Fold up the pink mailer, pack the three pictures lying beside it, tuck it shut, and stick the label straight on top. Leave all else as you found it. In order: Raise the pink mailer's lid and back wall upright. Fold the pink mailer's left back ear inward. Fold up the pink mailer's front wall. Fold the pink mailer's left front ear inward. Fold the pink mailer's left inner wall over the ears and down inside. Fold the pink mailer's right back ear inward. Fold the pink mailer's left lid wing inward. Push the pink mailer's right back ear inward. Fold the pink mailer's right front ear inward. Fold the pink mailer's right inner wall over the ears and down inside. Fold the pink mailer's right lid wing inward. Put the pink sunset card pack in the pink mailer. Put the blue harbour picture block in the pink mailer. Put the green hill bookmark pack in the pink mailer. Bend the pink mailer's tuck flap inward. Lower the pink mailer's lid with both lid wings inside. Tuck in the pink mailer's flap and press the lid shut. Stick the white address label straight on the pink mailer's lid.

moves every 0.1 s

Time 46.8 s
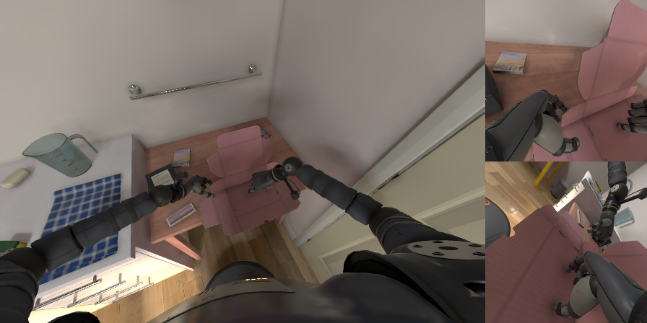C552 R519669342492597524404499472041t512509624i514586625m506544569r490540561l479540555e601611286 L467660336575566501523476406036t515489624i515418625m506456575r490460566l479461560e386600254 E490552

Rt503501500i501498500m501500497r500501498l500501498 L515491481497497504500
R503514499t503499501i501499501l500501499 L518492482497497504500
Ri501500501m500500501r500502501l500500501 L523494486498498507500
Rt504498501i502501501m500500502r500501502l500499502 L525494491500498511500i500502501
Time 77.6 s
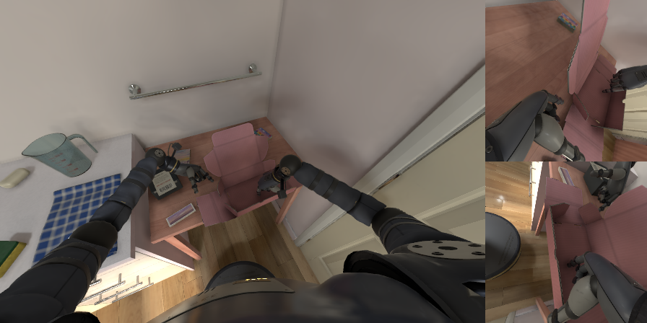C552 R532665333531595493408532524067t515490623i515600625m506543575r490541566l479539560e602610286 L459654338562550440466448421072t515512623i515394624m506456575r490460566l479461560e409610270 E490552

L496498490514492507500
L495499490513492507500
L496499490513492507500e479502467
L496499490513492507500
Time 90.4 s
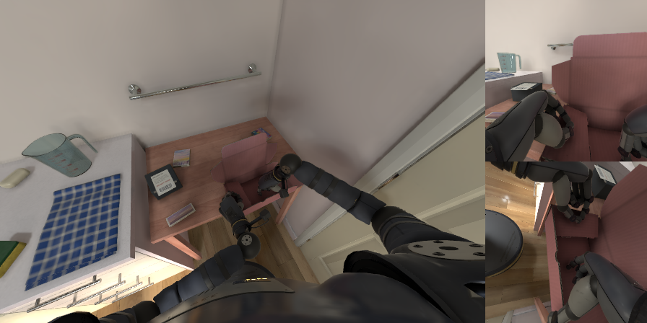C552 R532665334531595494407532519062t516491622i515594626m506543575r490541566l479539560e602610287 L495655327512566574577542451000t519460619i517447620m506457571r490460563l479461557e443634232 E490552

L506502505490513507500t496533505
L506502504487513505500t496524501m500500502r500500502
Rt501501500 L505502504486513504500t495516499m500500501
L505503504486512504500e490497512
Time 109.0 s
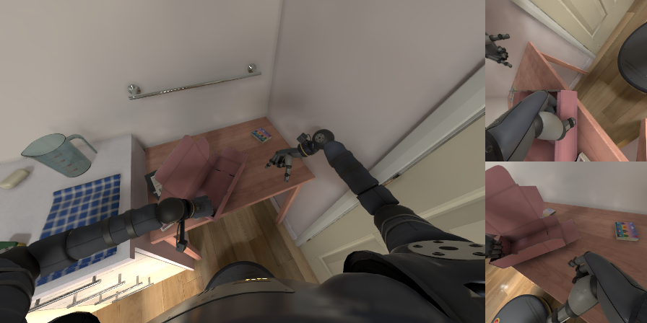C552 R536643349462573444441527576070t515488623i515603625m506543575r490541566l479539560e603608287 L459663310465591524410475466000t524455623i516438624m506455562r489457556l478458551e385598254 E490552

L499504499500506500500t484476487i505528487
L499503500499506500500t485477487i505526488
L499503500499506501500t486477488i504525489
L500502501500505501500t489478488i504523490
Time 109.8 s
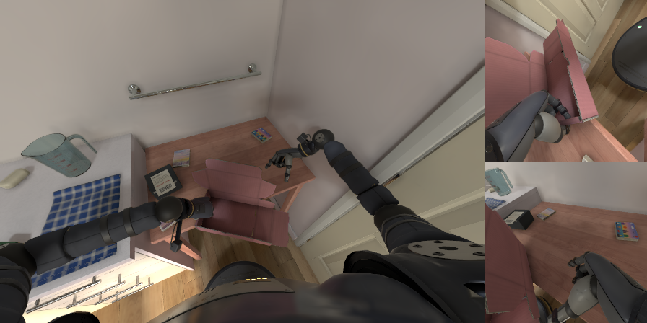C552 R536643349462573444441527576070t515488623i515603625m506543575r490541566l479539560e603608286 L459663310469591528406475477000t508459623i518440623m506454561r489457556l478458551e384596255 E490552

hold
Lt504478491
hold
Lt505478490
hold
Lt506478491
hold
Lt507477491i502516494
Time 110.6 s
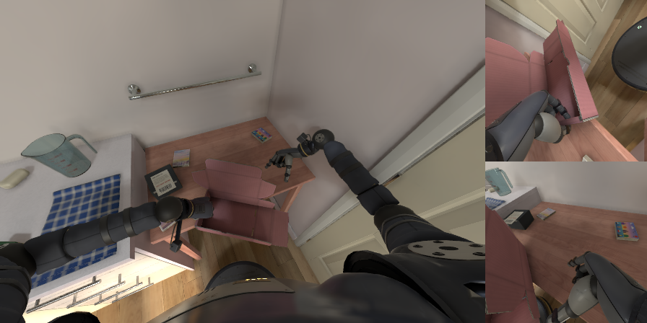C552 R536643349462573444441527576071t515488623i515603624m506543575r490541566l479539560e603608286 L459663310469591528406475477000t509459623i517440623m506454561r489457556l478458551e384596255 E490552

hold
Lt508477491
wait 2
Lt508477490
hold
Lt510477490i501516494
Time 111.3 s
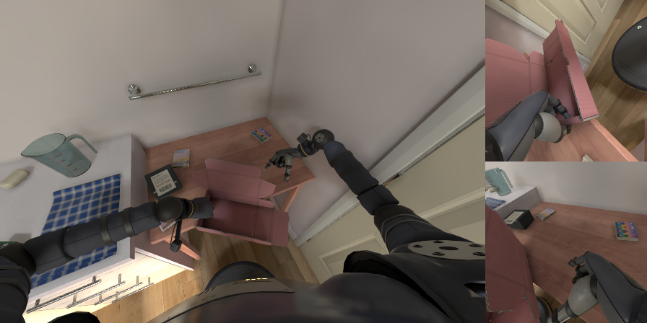C552 R536643349462573444441527576071t515488623i515604624m506543575r490541566l479539560e603608286 L459663310469591528406475477000t511459623i518440624m506454561r489457556l478458551e384596255 E490552

hold
hold
hold
Lt510476489i502515494
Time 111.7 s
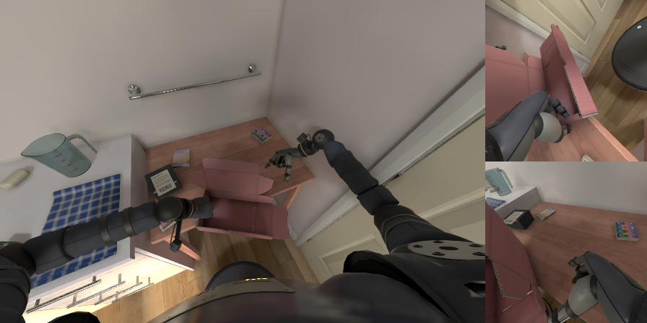C552 R536643349462573444441527576071t515488623i515604624m506543575r490541566l479539560e603608287 L459663310469591528406474477000t512459624i517440624m506454561r489457556l478458551e384596255 E490552

hold
hold
hold
Lt511476489
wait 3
Lt512476489
hold
hold
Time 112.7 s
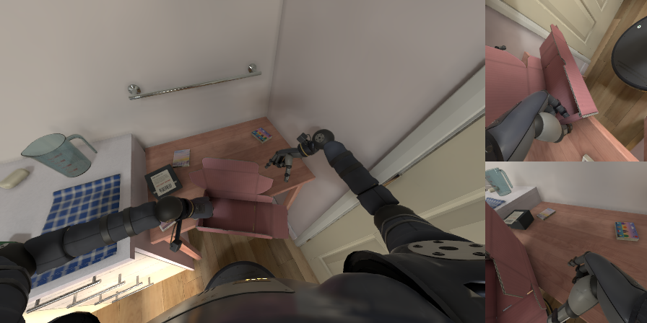C552 R536643349462573444441527576071t515488623i515604624m506543575r490541566l479539560e603608287 L459663310468591528406474477000t513459624i517440623m506454561r489457556l478458551e384596255 E490552

Lt512475489i501514495
hold
Lt511473487
hold
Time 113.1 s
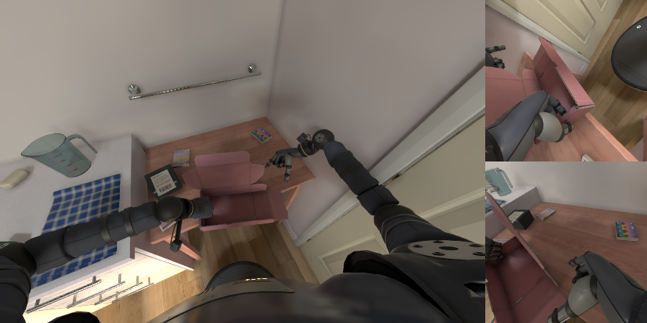C552 R536643349462573444441527576071t515488623i515604624m506543575r490541566l479539560e603608287 L459663310468591528406474477000t516459624i516440624m506455562r489457556l478458551e384596255 E490552

hold
hold
hold
hold
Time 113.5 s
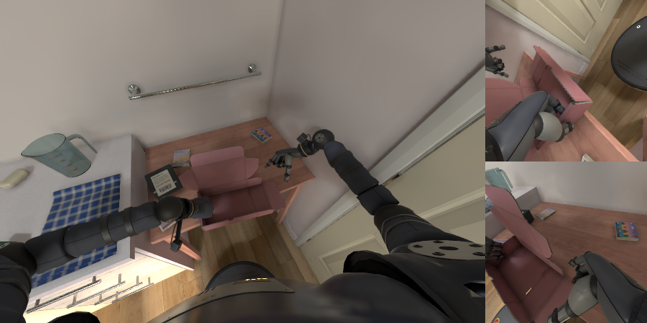C552 R536643349462573444441527576071t515488623i515604624m506543575r490541566l479539560e603608287 L459663310468591528406474477000t518459624i516440624m506454562r489457556l478458551e384596255 E490552

hold
hold
hold
hold
hold
hold
hold
Lt507474487
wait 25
L499502500500499499500
L499502500500498499500
L498501500500497500500
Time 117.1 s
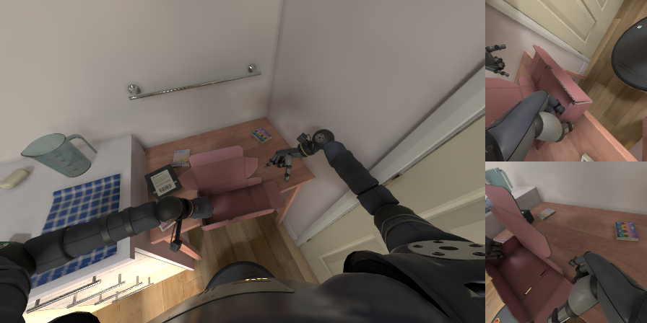C552 R536643349462573444441527576071t515488623i515604624m506543575r490541566l479539560e603608287 L459663310468591527406474476000t517458624i516439624m506454562r489457556l478458551e384596255 E490552

L497501499500496500500
L497502499500496500500
L497502499500496500500
L497502499500496500500
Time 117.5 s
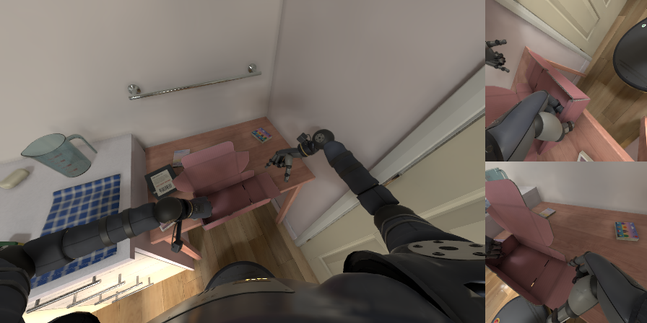C552 R536643349462573444441527576071t515488623i515604624m506543575r490541566l479539560e603608287 L458663309466591525408474471000t518458624i516439624m506454562r489457556l478458551e384596254 E490552

L497502499500495500500t505475488
L497502499500496500500
L497502499500496500500
L497503499
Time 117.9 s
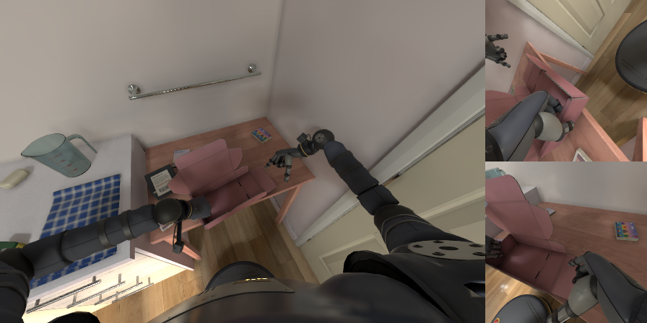C552 R536643349462573444441527576071t515488623i515604624m506543575r490541566l479539560e603608286 L457663309465591523410474466000t519457624i516438624m506454562r489457556l478458551e384597253 E490552

hold
L499504500500499500500
L499505500
hold
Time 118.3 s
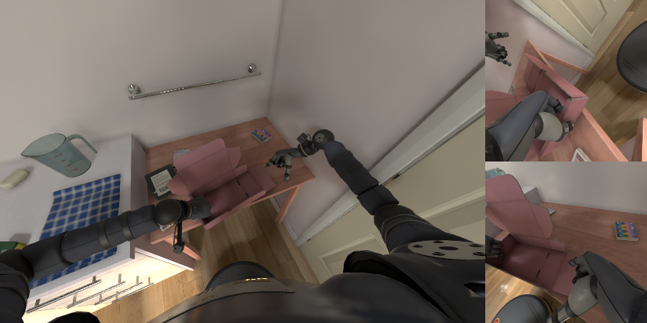C552 R536643349462574444441527576071t515488623i515604624m506543575r490541566l479539560e603608287 L456663309465591523410474464000t519457624i516438624m506454562r489457556l478458551e384597252 E490552

hold
hold
Lt504476488i503517494
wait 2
R498503503502500503500 L498504500
R496506506505500507500 L498504501
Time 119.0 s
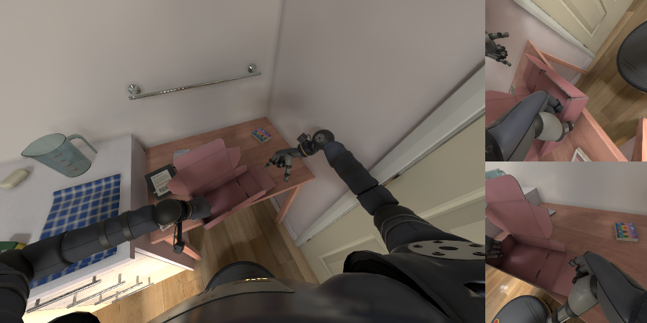C552 R536644349461573445440525576071t515488623i515604624m506543575r490541566l479539560e603609286 L456663309465591523410474464000t518457624i516438624m506454562r489457556l478458551e384597252 E490552

R494510508508499510500 L498503502499500501500
R492512510511499513500 L498503503499500502500
R491513511511500514500 L497503503t503476489
R491514511511500514500 L497502503
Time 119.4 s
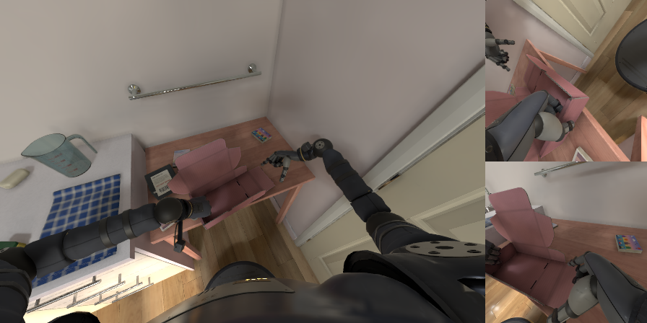C552 R532648354447572455437503577071t515488623i515604624m506543575r490541566l479539560e598614283 L456663309463590522411472465000t519457624i516438624m506454562r489457556l478458551e384597253 E490552

R492512510510500513500 L497502503499500501500
R494510507508500510500 L498502503
R497506504505500506500 L499502502500499501500
R499502502
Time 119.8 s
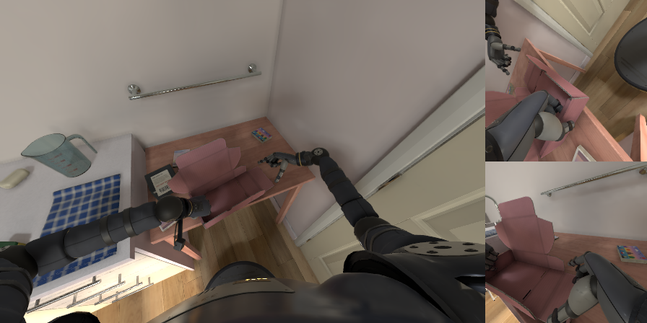C552 R529652357437568463438484576071t515488623i515604624m506543575r490541566l479539560e592618281 L456663310462590521411471465000t519458624i516438624m506454562r489457556l478458551e385597254 E490552

hold
hold
Lt502476488
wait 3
R494506505500498500500
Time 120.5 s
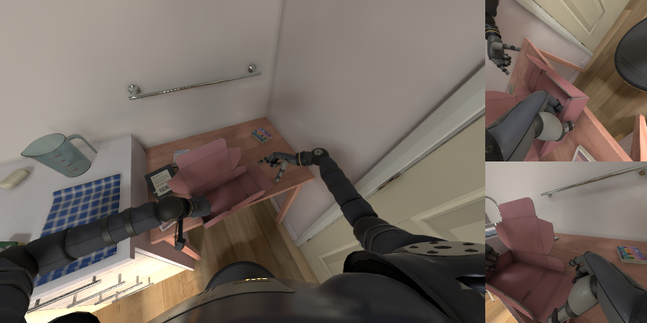C552 R529652357436568463438483576071t515488623i515604624m506543575r490541566l479539560e592618282 L456663310462590521411471465000t519458624i516438624m506454562r489457556l478458551e385597254 E490552

R488512510499496499500
R483517515499494499500
R480521517499493499500
R478521516499494499500
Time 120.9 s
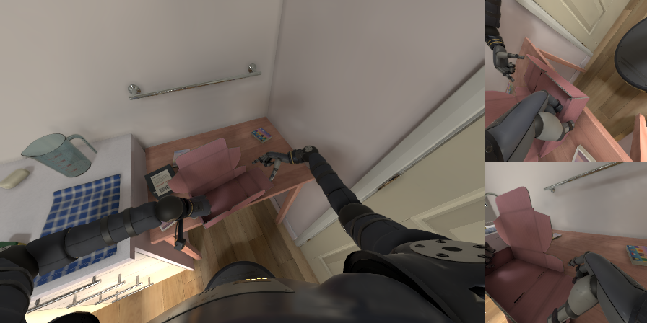C552 R522660363440567456431485571071t515488623i515604624m506543575r490541566l479539560e582616293 L456663310462590521411471465000t519458624i516438624m506454562r489457556l478458551e385597254 E490552

R478518511499495499500
R479512500500496499500 Lt501476488
R480507489
R482504484501499500500
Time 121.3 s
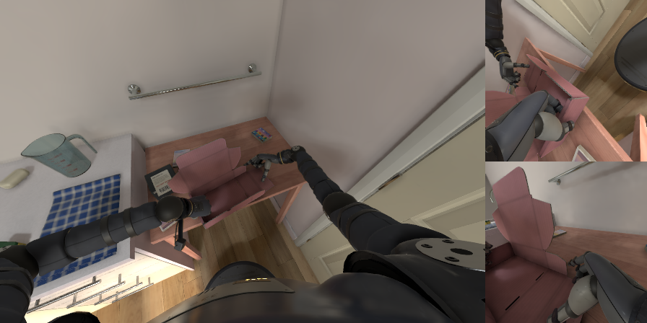C552 R513665363444568453427486567071t515488623i515604624m506543575r490541566l479539560e574615297 L456663310462590521411471465000t518458624i516438624m506454562r489457556l478458551e385597254 E490552

R484503484501499501500
R484501485501500501500
R484501486
R483500485500501501500
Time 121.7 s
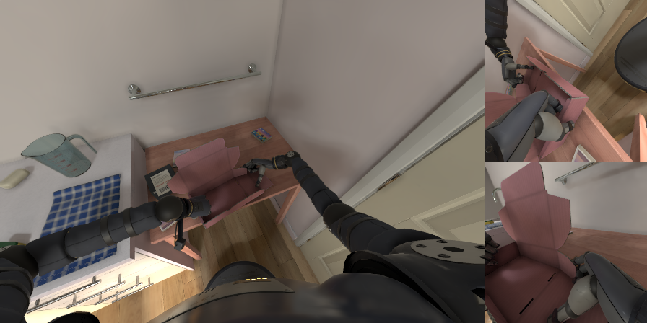C552 R506666356443568453427484567071t515488623i515605624m507543575r490541566l479539560e574620291 L456663310462590521411471465000t518458624i516439624m506454562r489457556l478458551e385597254 E490552

R483501485500501501500i500502499 Lt500477489
R488501486501502500500
R493501487501503500500
R500501488500504500500
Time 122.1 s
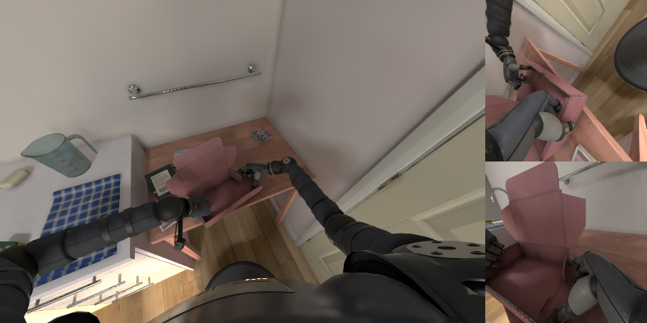C552 R501666350441568456430483569071t515488623i514604624m507543575r490541566l479539560e575624284 L456663310462590521411471465000t519458624i516439624m506454562r489457556l478458551e385597254 E490552

R505501490500504501500
R506501492500503501500i502503499 Lt500475488
R504500494500503500500
R502500497
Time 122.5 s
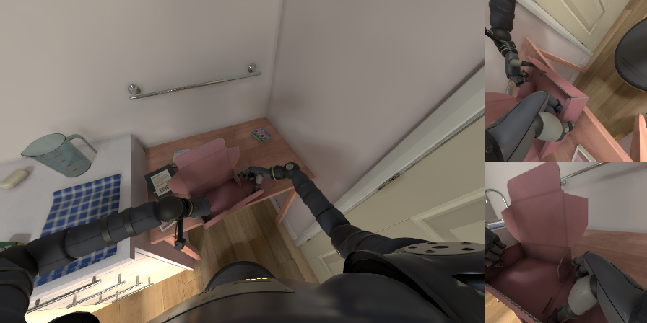C552 R503666347438568460434483573071t515488623i515605624m507543575r490541566l479539560e578626277 L456663310462590521411471465000t518458624i516439624m506454562r489457556l478458551e385597254 E490552

Ri502503499 Lt500476489
hold
hold
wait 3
R499500505
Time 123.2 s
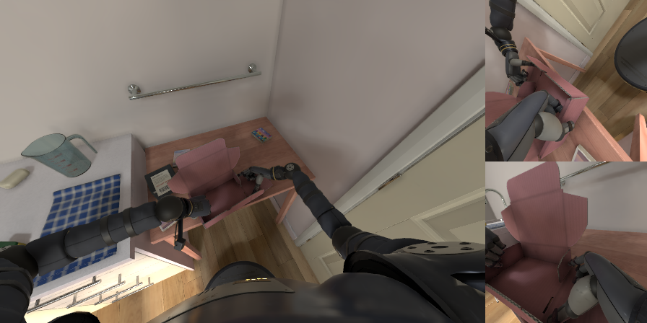C552 R504666347438568460434483574072t515488623i515605624m507543575r490541566l479539560e579626277 L456663310462590521411471465000t518458624i516439624m506454562r489457556l478458551e385597254 E490552

R499500510500499501500 Lt500475488
R498499515499497504500
R496499518497494507500
R495499518496492510500
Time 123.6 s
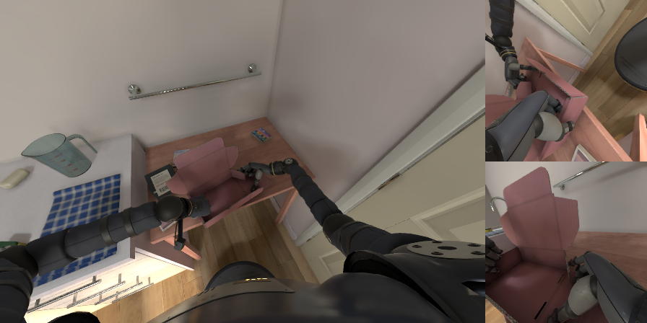C552 R502666353435561454431480570071t515488623i516605624m507543575r490541566l479539560e573623285 L456663310462590521411471465000t518458624i516439624m506454562r489457556l478458551e385597254 E490552

R493499514495492512500i500502499
R490499504497494508500i499501499
R488500495500497504500
R491503493504498504500
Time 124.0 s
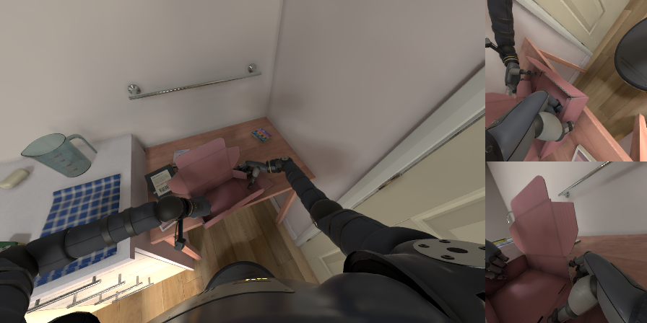C552 R498665354433552448429473565070t515488623i515603625m507543575r490541566l479539560e565619294 L456663310462590521411471465000t518458624i516439624m506454562r489457556l478458551e385597254 E490552

R494504495507497506500
R497505494507498506500 Lt499476488
R499505492507500505500t496500500i502504499
R500506490505502504500t493500500i503505499
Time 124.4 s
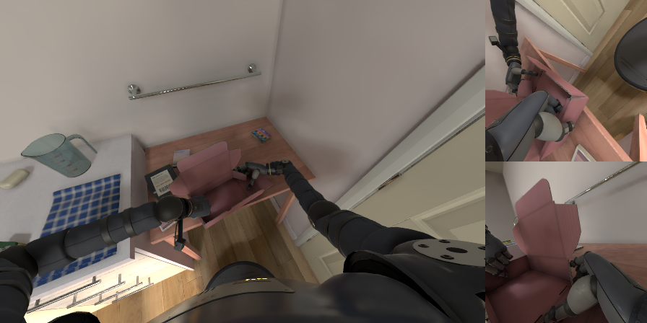C552 R497665353429551452431462561070t523489623i513604624m507544575r490541566l479539560e563620294 L456663310462590521411471465000t518458624i516439624m506455562r489457556l478458551e385597254 E490552

R500505490504503502500t490499500
R500506492t488498499i504502500 L500501502
Rt486497498
Rt484496497
